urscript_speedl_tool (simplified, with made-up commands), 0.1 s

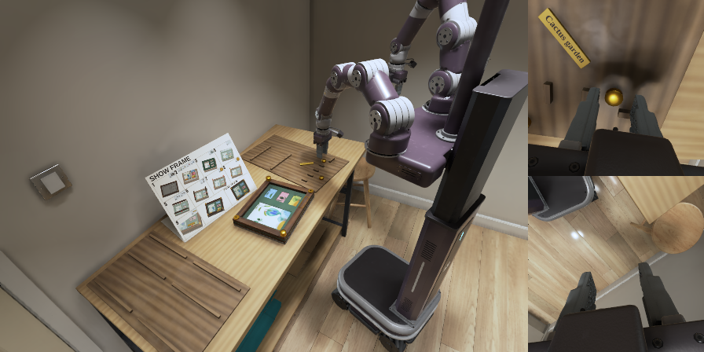R 547 553 1287, -1 100 0, -48 -1 87, 50. L 227 811 1239, -1 100 1, 67 0 74, 37. Base. Camera 870, -6 60 80, 100 9 0

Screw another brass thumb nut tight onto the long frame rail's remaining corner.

right: speedl(in_tool([0.000, 0.000, 0.000, 0.00, 0.00, 0.00]), a=5)
right: rq_move(118)
left: speedl(in_tool([-0.034, -0.003, 0.070, 0.00, 0.00, 0.00]), a=5)
left: rq_move(154)
set_base([0.000, 0.000, 0.00])
